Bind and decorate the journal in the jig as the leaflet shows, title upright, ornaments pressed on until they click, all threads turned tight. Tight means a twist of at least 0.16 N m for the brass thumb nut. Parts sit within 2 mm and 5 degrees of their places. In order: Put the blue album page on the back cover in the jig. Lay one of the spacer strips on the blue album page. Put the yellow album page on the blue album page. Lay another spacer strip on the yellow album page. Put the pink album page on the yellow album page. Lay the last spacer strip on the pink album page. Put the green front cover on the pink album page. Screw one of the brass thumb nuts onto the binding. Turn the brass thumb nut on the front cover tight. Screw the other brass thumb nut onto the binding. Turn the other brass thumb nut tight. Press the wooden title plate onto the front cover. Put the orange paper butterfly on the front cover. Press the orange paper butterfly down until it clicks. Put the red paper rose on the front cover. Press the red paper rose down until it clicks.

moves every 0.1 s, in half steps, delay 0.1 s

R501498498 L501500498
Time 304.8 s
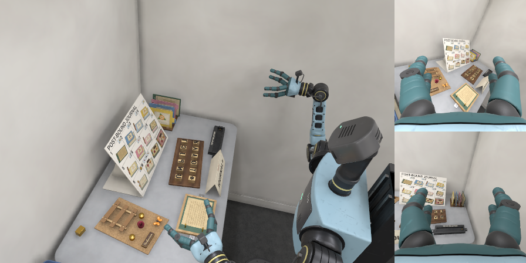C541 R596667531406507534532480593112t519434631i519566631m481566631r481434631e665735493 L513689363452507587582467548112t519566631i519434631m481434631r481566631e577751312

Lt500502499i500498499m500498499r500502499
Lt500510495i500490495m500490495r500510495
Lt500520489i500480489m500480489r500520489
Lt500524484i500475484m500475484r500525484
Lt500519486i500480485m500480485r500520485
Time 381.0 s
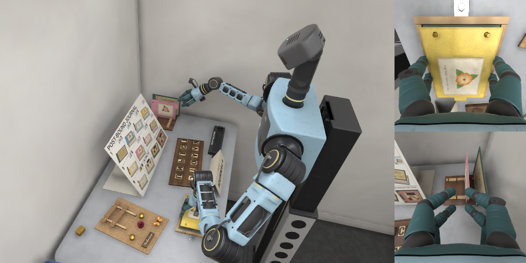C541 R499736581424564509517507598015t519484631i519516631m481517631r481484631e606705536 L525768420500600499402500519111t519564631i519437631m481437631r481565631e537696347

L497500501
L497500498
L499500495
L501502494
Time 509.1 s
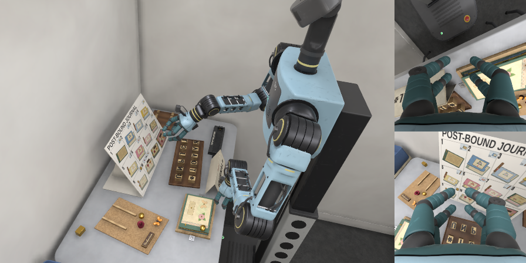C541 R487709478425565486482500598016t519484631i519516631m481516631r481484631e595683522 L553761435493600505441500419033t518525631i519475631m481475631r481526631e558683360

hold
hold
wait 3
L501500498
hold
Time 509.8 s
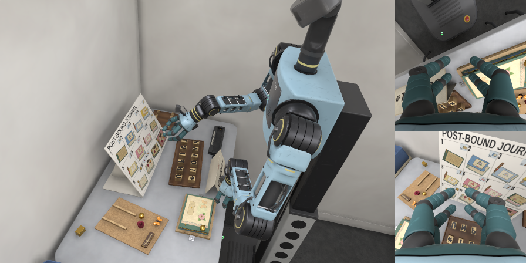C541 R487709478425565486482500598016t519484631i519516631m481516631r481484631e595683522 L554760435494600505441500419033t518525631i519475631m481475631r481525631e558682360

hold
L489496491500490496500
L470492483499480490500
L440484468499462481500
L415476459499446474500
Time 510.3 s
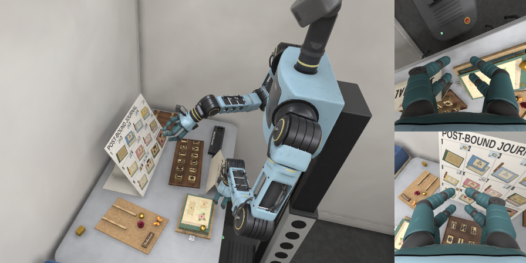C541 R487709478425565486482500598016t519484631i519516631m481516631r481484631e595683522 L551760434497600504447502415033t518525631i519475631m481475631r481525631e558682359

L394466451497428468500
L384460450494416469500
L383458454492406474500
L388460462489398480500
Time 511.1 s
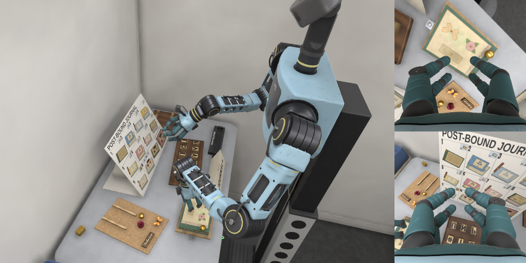C541 R487709478425565486482500598016t519484631i519516631m481516631r481484631e595683522 L515749421518598505551495414033t518525631i519475631m481475631r481525631e550679357

L454506504474388508500
L459510507475388511500
L464510511477388512500
L464510514480386511500
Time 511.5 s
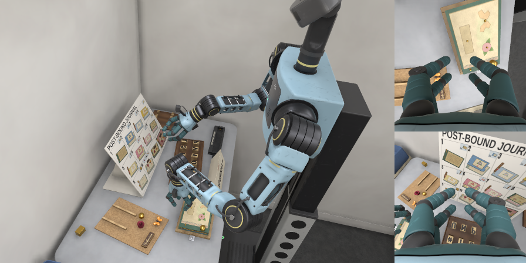C541 R487709478425565486482500598016t519484631i519516631m481516631r481484631e595683522 L507750421513599500593488466033t518525631i519475631m481475631r481525631e551681364

L462506515482386508500e499508555
L458504513485386505500
L452498507487386502500
L448496503487386499500
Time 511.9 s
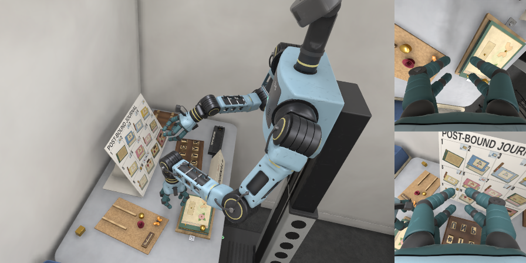C541 R487709478425565486482500598016t519484631i519516631m481516631r481484631e595683522 L499751423510599498593491535033t518525631i519475631m481475631r481525631e551683374

L445492496488384498500
L441488494488384498500
L439486490488386498500
L435484488488386500500
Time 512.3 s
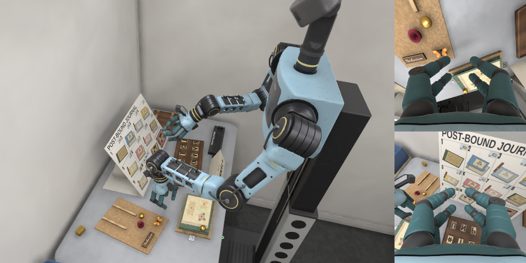C541 R487709478425565486482500598016t519484631i519516631m481516631r481484631e595683522 L489750423514599499549494587033t518525631i519475631m481475631r481525631e547682384

L435484488489386503500
L436482491490386506500
L442482492492394509500
L448484494494404510500e479484513
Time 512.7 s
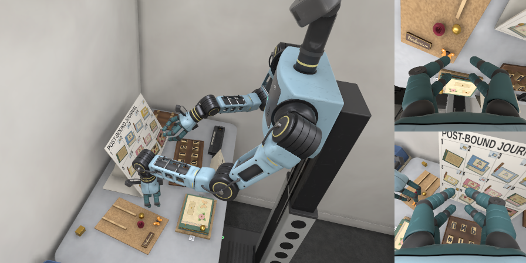C541 R487709478425565486482500598016t519484631i519516631m481516631r481484631e595683522 L478747421513599502482500598033t518525631i519475631m481475631r481525631e541678391

L461488496497424510500
L474490497499446506500
L488494498500470504500
L496496500499488502500
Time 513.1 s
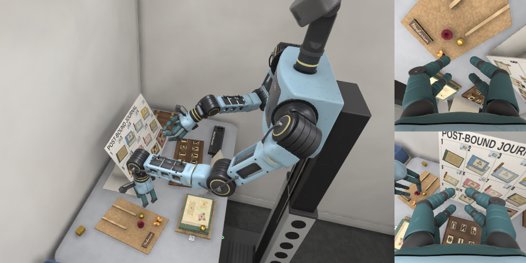C541 R487709478425565486482500598016t519484631i519516631m481516631r481484631e595683522 L471746420507600505442500582033t518525631i519475631m481475631r481525631e538676393

hold
hold
hold
R503500499
R503508499e497510501 L501508498e498508499
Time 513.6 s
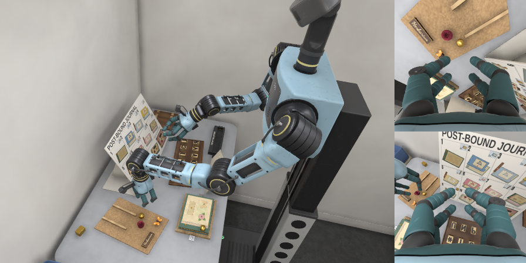C541 R487709478425565486482500598016t519484631i519516631m481516631r481484631e595683522 L470745420507600505440500580033t518525631i519475631m481475631r481525631e538676393

R503524499e497526501 L503524499e498524499
R501544498e498542499 L503544499e497540501
R501558498e499550497 L503556499e496546502
R501560498e499552497 L501560498e495548501
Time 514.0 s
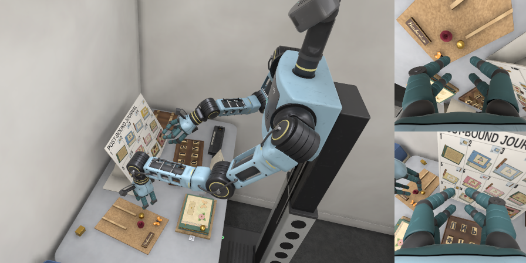C541 R487714478425565486482500598016t519484631i519516631m481516631r481484631e595686522 L470751420507600505440500580033t518525631i519475631m481475631r481525631e538679393

R503556499e500552500 L501556498e496548500
R503550499e498552499 L501550498e497550501
R503542499e497552501 L503542499e500552500
R503528499e495544501 L503528499e502546501
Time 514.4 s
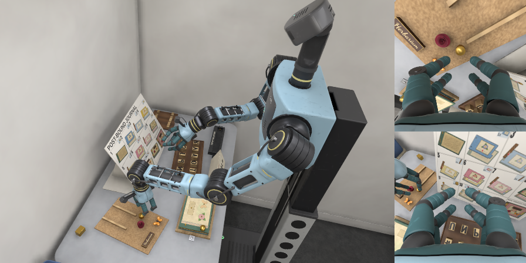C541 R487724478425565486482500598016t519484631i519516631m481516631r481484631e595695522 L470761420507600505440500580033t518525631i519475631m481475631r481525631e537688393

Le500526500
hold
L503500499
hold
hold
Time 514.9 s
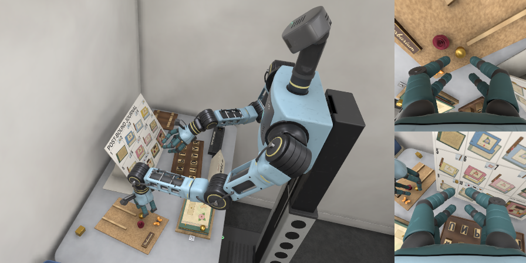C541 R488727478425565486482500598016t519484631i519516631m481516631r481484631e595701522 L470763420507600505440500580033t518525631i519475631m481475631r481525631e538694393

hold
L500504500
L500512500
L500522500
L503528499
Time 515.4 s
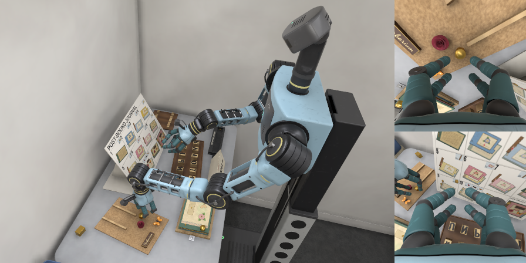C541 R488727478425565486482500598016t519484631i519516631m481516631r481484631e595701522 L470765420507600505440500580033t518525631i519475631m481475631r481525631e538693393

L503530499
L503528499
L501522498
L501514498
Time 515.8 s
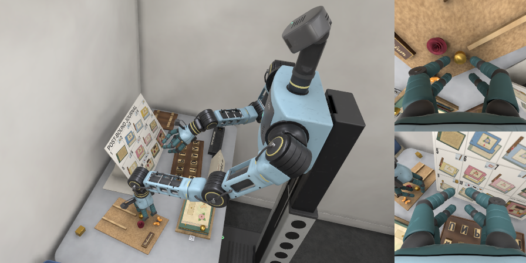C541 R487727478425565486482500598016t519484631i519516631m481516631r481484631e595701522 L470770420507600505440500580033t518525631i519475631m481475631r481525631e536692394

L503508499
Lt500501500
hold
hold
L504500498t500495500i500510500m500510500r500489500
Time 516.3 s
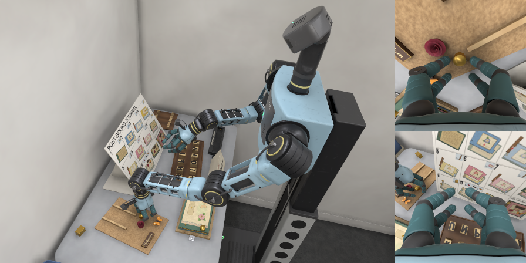C541 R488727478425565486482500598016t519484631i519516631m481516631r481484631e595701522 L470771421506600505440500580033t518524631i519475631m481475631r481525631e535691394

R500500500 L504496498t500491500
Lt500496499i500506498m500505498r500494498
Lt500489497i500516495m500514495r500486495
Lt500484494i500523490m500522490r500478490
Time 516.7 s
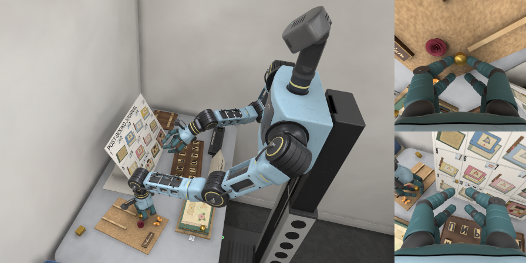C541 R487727478425565486482500598016t519484631i519516631m481516631r481484631e595701522 L470770420507600505440500580021t518519631i519482631m481483630r481516631e536692394

Lt500483494i500523491m500522491r500479491
Lt500487495i500518492m500511495r500490495
Lt500493498i500512496m500501500r500499500
Lt500495499i500510497m500499501r500501501
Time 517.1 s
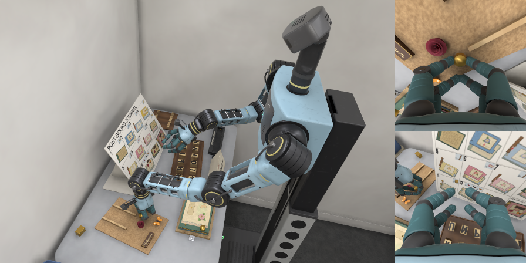C541 R487727478425565486482500598016t519484631i519516631m481516631r481484631e595701522 L470770420507600505440500580016t518516630i519483630m481494627r481506627e536692394

Lm500499501
Lt500494498i500510497
L502494501
L503478499
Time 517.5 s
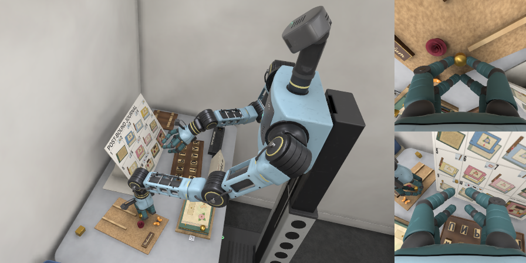C541 R487727478425565486482500598016t519484631i519516631m481516631r481484631e595701522 L470770420507600505440500580017t518517631i519483631m481493628r481507628e536692394

L503454499
L501418498
L501394498t500493498i500511496m500502499r500498499
L500396500t500491497i500514495m500504498r500496498
